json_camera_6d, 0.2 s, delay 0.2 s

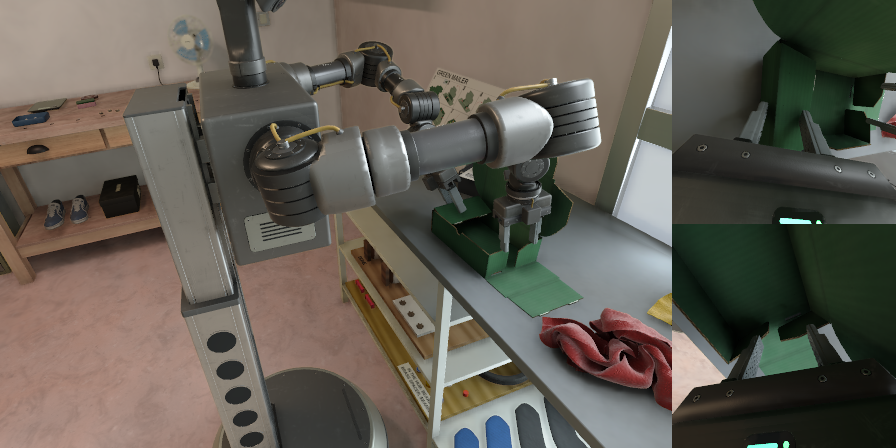R 423 41 972, 17 83 54, 96 -26 9, 62. L 324 -48 1135, 50 82 27, 20 19 -96, 45. Base. Camera 654, -7 -85 -53
{"right": {"position": [0.423, 0.041, 0.972], "rotation": [-0.218, -0.500, 0.838, 0.961, -0.261, 0.094], "gripper": 0.062}, "left": {"position": [0.324, -0.048, 1.135], "rotation": [0.841, -0.537, 0.069, 0.204, 0.195, -0.960], "gripper": 0.045}, "base": [0.000, 0.000, 0.000]}

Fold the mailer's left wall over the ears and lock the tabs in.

{"right": {"position": [0.424, 0.052, 0.977], "rotation": [-0.219, -0.501, 0.837, 0.962, -0.253, 0.101], "gripper": 0.062}, "left": {"position": [0.342, -0.028, 1.156], "rotation": [0.831, -0.553, 0.061, 0.332, 0.406, -0.851], "gripper": 0.034}, "base": [0.000, 0.000, 0.001]}
